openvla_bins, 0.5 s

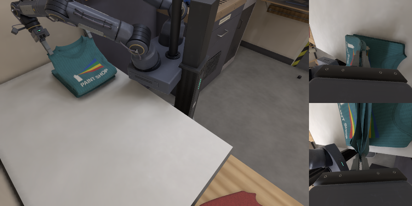R -390 -400 1074, 37 83 41, -63 -11 77, 6. L -558 -270 959, 37 83 41, -63 -10 77, 7. Base. Camera 756, 0 -66 -75

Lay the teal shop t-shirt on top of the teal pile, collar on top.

115 133 153 129 127 128 14 114 132 153 128 128 130 14 128 128 128
